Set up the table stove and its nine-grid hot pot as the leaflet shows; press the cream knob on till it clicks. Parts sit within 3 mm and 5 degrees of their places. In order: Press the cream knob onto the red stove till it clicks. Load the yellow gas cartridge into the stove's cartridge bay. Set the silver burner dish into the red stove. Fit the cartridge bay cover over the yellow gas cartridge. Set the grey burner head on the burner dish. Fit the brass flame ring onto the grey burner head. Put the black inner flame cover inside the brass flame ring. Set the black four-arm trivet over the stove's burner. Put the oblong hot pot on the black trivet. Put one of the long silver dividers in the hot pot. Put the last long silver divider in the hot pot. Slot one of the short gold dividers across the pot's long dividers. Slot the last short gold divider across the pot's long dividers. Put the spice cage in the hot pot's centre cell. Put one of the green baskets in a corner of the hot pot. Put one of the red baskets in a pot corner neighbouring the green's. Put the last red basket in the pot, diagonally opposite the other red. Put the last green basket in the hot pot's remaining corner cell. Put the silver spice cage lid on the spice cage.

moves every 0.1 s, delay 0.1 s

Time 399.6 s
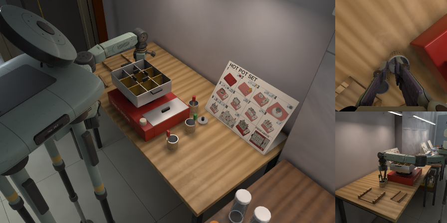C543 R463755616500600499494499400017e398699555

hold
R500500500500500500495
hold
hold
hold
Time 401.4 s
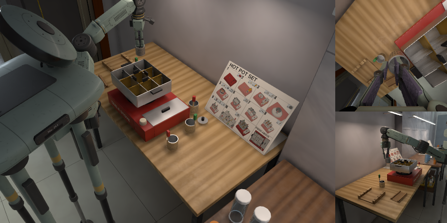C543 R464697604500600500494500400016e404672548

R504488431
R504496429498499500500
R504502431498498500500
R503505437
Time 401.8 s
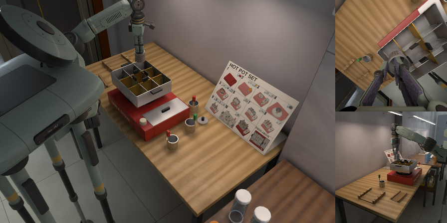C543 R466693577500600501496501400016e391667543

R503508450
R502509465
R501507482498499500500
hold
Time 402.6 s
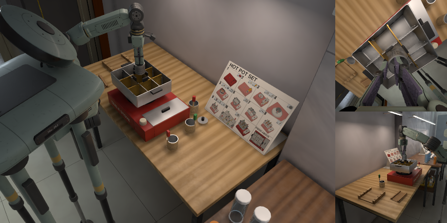C543 R467696558500600499497499400016e384666540

R500508500
R500517501501501500500
R500523501
R500522500
R500522500
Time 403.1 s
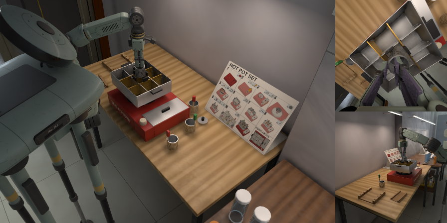C543 R467702558500600500496500400016e383668540

R500521500
R500522500
R500522500
R499522500
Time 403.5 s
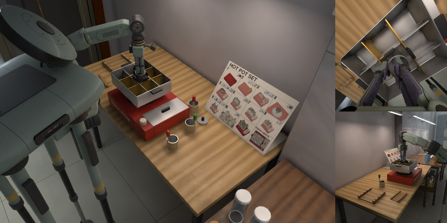C543 R467711558500600500496500400016e381672542

R500520500
R500516500
R500510500
R500504500
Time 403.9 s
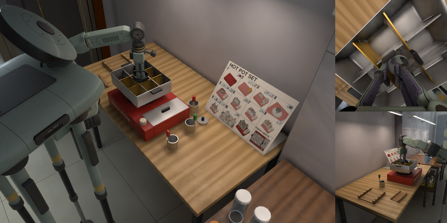C543 R467719558500600500497500400016e380676543

hold
hold
R500500500500500501510
R500500500500500501506
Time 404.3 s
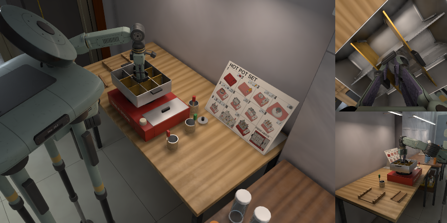C543 R467720558500600500496500400016e379676543

hold
hold
R500499500
R500490500
R500479500
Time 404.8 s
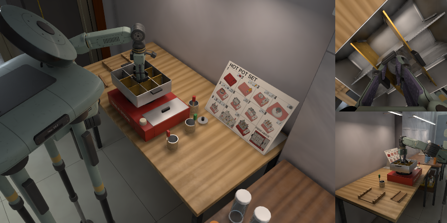C543 R467720558499600500497500400022e380676543

R500471500
R500469501500500500508
R499468505500501500500
R498467512500504500500
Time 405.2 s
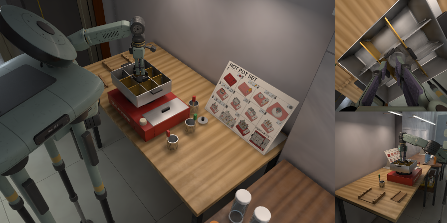C543 R467710558499600500496500400024e381672542

R496475523500507500500
R494488534500511500500
R492502546500515500500
R490512554501518500500
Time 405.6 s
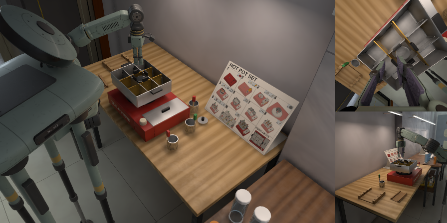C543 R465700567499600500487500401030e384670542

R489518559501519500500
R488522560501519500500
R489525560501519500500e514514510
R489527559501519500500e516506507
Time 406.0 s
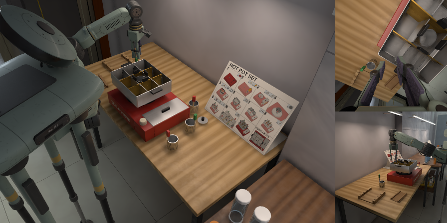C543 R461706590500600499462499408030e389677547

R489528559501519500500
R489529558501519500500
R490533554502518500500
R491534548502515500500
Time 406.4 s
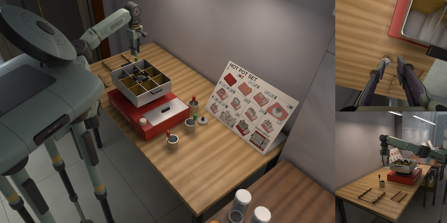C543 R456717613500600498439499421030e398682551

R494531535502511500500
R497524521502507500500
R499515510
R500507504
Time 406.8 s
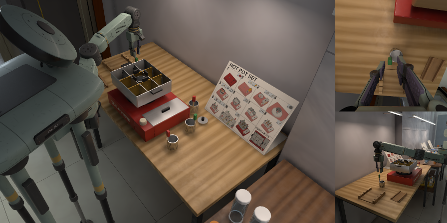C543 R454729628500600499426499432030e407688554

R500502501
hold
hold
hold
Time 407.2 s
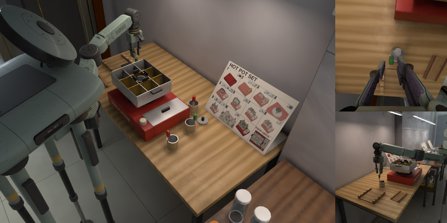C543 R453731629500600500426500433030e407689554

R500509500
R500518500
R500524500
R500523500
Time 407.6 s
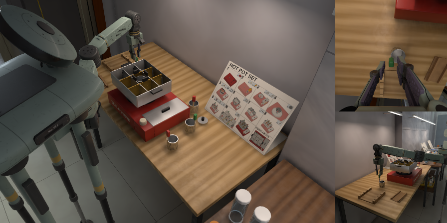C543 R454736629500600500426500433030e406691554

R500520500
R500514500
R500508499
hold
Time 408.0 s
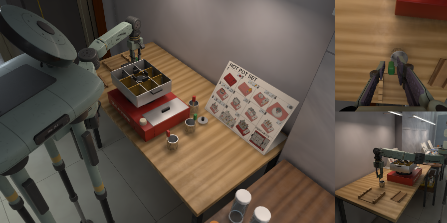C543 R454743629500600500426500433030e404695555

hold
R500500501499500500470
hold
R500500500
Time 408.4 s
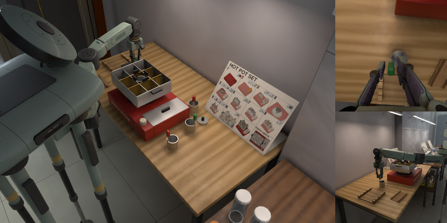C543 R453743629500600500426500433029e404695555

hold
hold
hold
hold
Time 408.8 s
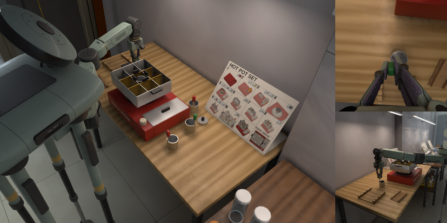C543 R453743629500600500426500433013e404695555

hold
hold
hold
R500486500
R501471499
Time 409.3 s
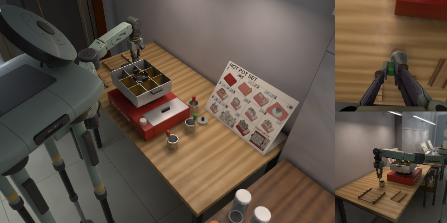C543 R453743629500600499426499433013e404695555

R502454497
R503443495
R504436491
R506435487
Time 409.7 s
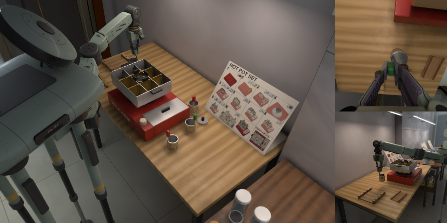C543 R454723628500600500426500433013e408687554

R507436483500501500500
R510439479500502500500
R512447472500502501500
R516460465500502501500
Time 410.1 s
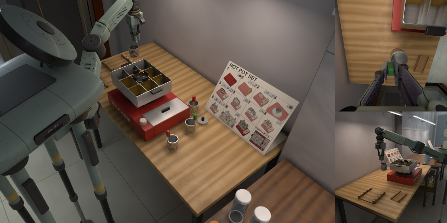C543 R458697620500600500425500434013e415674549

R520473456500503500500
R523483448499504500500
R524492444499504500500
R523498447498503500500e482494495
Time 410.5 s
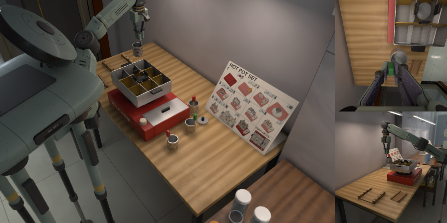C543 R466687601499600501422500437013e409667546

R518504458498502500500
R513506472498502500500
R507506486
R503504495499500499500
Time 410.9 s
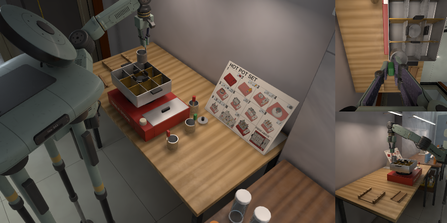C543 R473688586499600500420499440013e403665544

hold
hold
hold
R499509499
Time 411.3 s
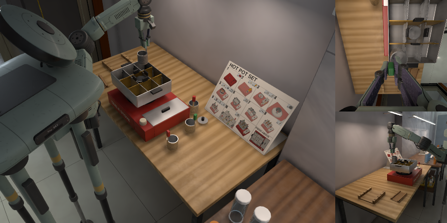C543 R473689585500600499420499440013e403666545

R499518499500499500500
R499524499
R500523500
R500522500
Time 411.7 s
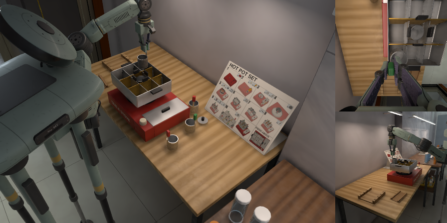C543 R473696585500600500421499439013e400668546

R500523500
R500523500
R500522500
R500516500
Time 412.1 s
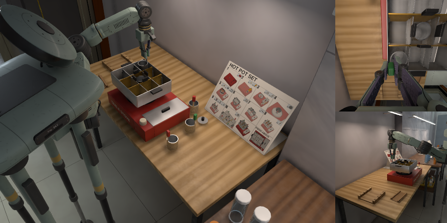C543 R473705585500600500421499439013e397673547

R500511500
R500505500
hold
hold
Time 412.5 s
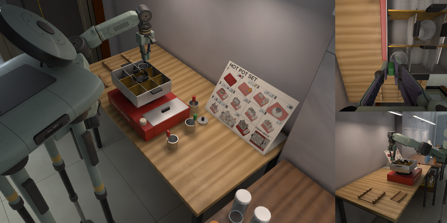C543 R473709585500600500421500439013e396675548

R500501500500500500511
hold
hold
hold
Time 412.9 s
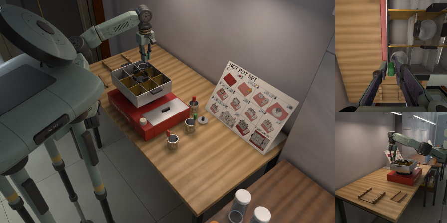C543 R473709585500600500421500439024e395675548

R500493500
R500482500
R500472500
R501466499
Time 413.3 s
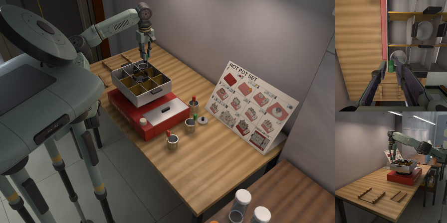C543 R473705585500600500421500439024e396674548

R505466496500499500506
R511467492500496500500
R520478485500493500500
R531493476500490500500
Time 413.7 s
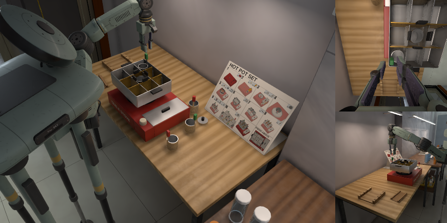C543 R476691583500600500423500436030e401667545

R540510470500487500500
R548520464500484500500
R551526461500483500500
R550529461500483500500
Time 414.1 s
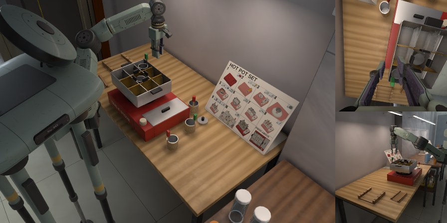C543 R493696570500600500437500423030e410665545

R550531461500483500500
R550532462500483499500e537513503
R550533462500483499500e540517503
R550535461500483499500
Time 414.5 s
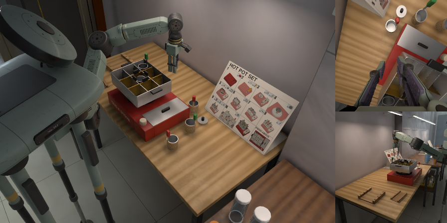C543 R513708554500600500457500410030e424667546

R548534463500484499500
R545536466500485499500
R536536473500487499500
R525534481500491500500
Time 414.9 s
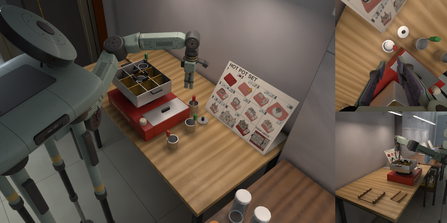C543 R533723539499600500478500402030e441673544

R512523491
R504512497500499499500
R501504500
hold
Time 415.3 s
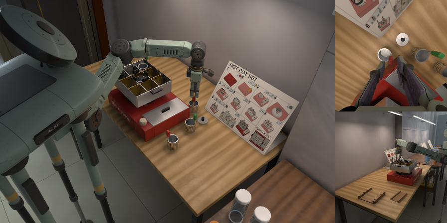C543 R537731536499600500484500401030e448677544

hold
hold
R499508500500499500500
R499517500
R500524500
